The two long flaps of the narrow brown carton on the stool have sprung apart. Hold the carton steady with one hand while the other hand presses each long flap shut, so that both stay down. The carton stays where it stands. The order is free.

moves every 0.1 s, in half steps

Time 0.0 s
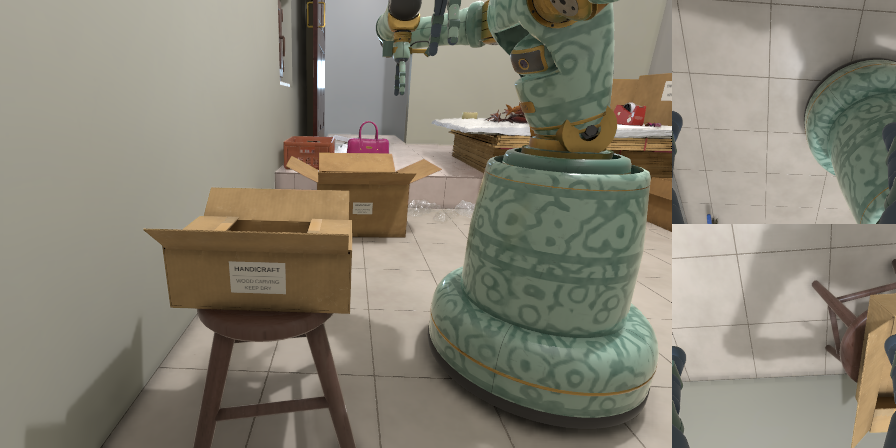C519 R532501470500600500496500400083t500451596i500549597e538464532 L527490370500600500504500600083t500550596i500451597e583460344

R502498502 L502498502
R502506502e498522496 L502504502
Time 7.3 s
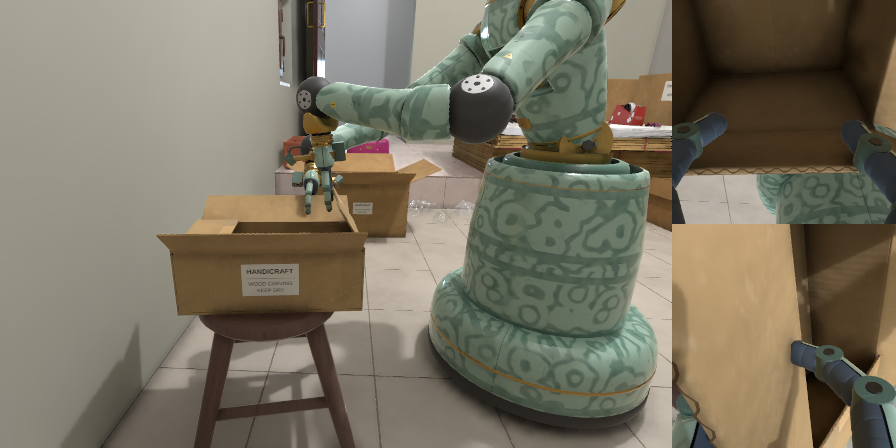C519 R484559433497564423498423436000t500497595i500506596e539510494 L496547411512599499503500600050t500531596i500470597e545508378

L560478498501500516500
L562490498501500518500
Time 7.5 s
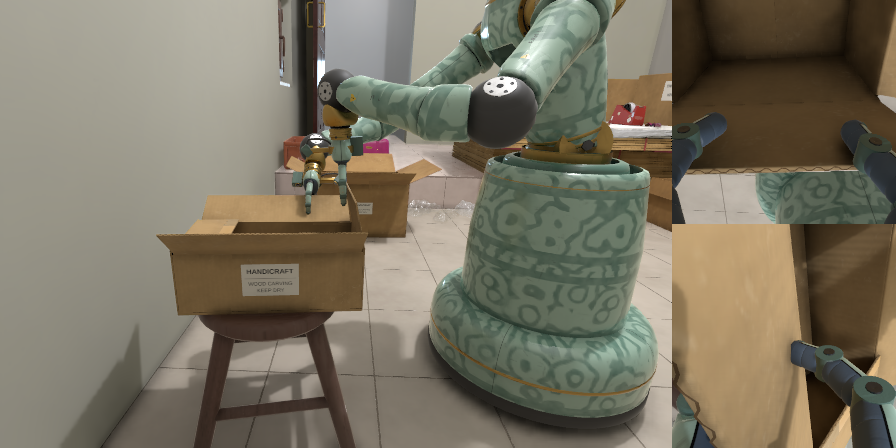C519 R484559433497564423498423436000t500497595i500506596e539510494 L503545411506600499503500600050t500531596i500470597e550509373

L560500500501500518500
L552508501501500516500e540500468
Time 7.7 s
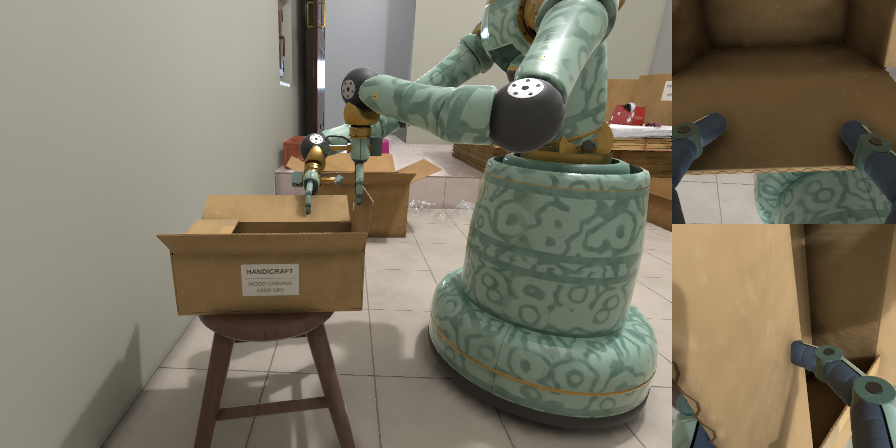C519 R484559433497564423498423436000t500497595i500506596e539510494 L507545411500600500503500600050t500531596i500470597e556509369

L536512500501500514500t500506500i500494500
L504508500497500514500t500518500i500482500
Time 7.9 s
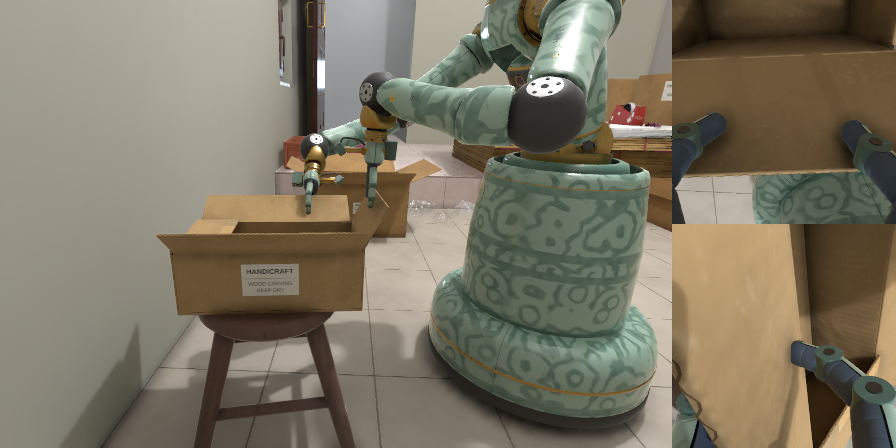C519 R484559433497564423498423436000t500497595i500506596e539510494 L513547411493600500503500600051t500531596i500469597e560509366

L470500500495498518500t500523498i500481500
L442494501492494527500t500515499i500486499
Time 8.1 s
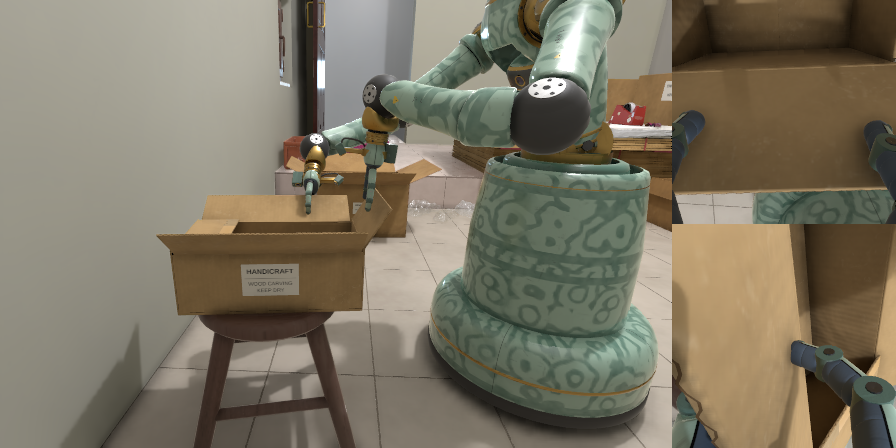C519 R484559433497564423498423436000t500497595i500506596e539510494 L510547411487599498502502600079t500546597i500456598e559509366

L424494501490494533500t500504499
L414494501490494537500t500498501
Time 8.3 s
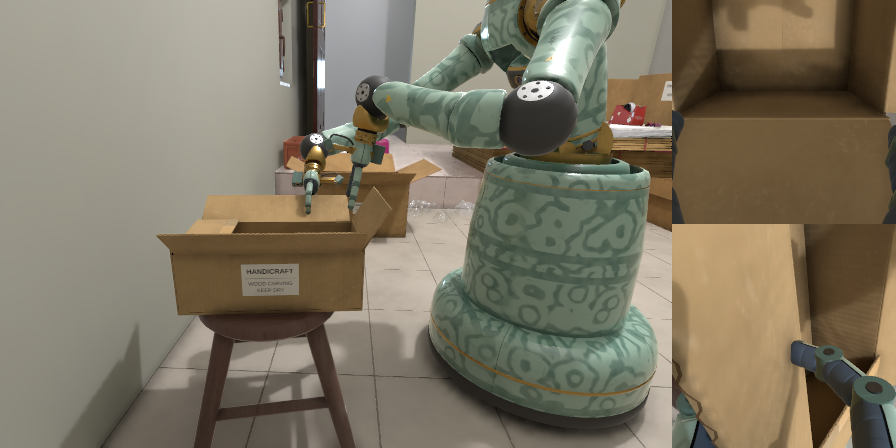C519 R484559433497564423498423436000t500497595i500506596e539510494 L501546411475597494499506600083t500552596i500451597e557510369

L410496499490494537500
L404502496490494537500e468502532
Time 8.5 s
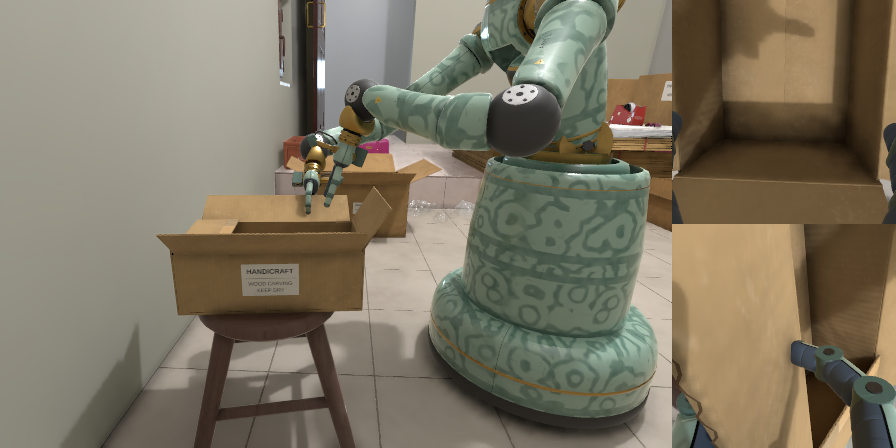C519 R484559433497564423498423436000t500497595i500506596e539510494 L494546411465593491497508600083t500550596i500451597e554511372

L399510490490496537500e466500536
L399516484490498535500e466504540
